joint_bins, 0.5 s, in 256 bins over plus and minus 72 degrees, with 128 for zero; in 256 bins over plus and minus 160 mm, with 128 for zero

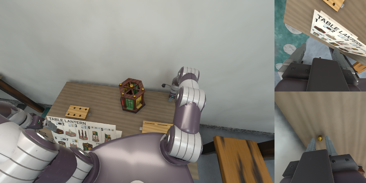R joints 28 72 19 62 0 27 91, 470 -407 39, 0 0 -100, -88 48 0, 36. L joints 47 13 19 117 0 31 -46, 280 419 311, -1 -1 -100, 0 -100 1, 94. Torso joints 856. Base. Camera 12 -15 920, 55 -12 -83, -21 -98 0

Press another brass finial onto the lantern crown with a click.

128 133 127 124 128 128 127 97 128 128 128 128 128 128 128 255 128 128 128 128
